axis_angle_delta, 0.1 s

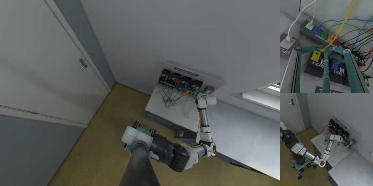R 686 -363 975, 58 11 -80, -12 99 6, 4, tips 0 -16 197, 2 4 199, -5 3 200. Base. Camera 36 15 1940, 38 18 -91, 41 -91 -1

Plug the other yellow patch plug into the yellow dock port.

position: 1.6 -0.1 0.0; rotation: 0.34 0.41 0.84 3.3; gripper: 5.6; thumb: 0.0 2.9 -1.1; index: -4.0 -2.6 -2.8; middle: 4.4 -2.5 -2.9
base: 0.0 0.0 0.0
